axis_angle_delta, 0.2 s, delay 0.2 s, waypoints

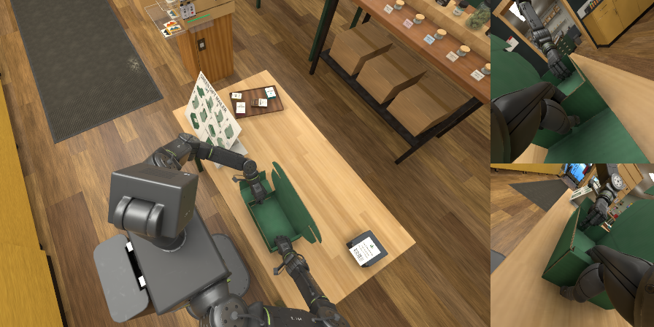R 363 -108 16, 0 9 -100, 25 96 9, 22, tips 13 21 105, 17 56 105, 4 55 106, -10 56 102, -23 69 92. L 389 120 32, -2 -20 -98, 1 98 -20, 0, tips 11 -34 103, 21 -42 106, 5 -44 106, -9 -36 47, -19 -35 43. Base. Camera 132 -170 1219, 23 38 -90, 87 -50 1

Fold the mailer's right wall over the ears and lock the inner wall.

right position: -0.4 -0.3 -1.6; rotation: -0.03 1.00 -0.06 3.3; gripper: 1.3; thumb: 0.1 0.8 -0.2; index: 0.0 -0.4 -0.1; middle: -0.1 -0.2 0.0; ring: 0.0 -0.6 0.0; little: 0.0 0.1 0.0
left position: 0.1 0.1 -0.8; rotation: 0.43 0.89 -0.17 1.2; gripper: 0.0; thumb: 0.6 -3.1 -1.8; index: -0.7 2.0 -1.0; middle: -0.1 1.8 -1.2; ring: 0.0 0.0 0.0; little: 0.1 0.0 0.0
base: 0.0 0.0 0.0
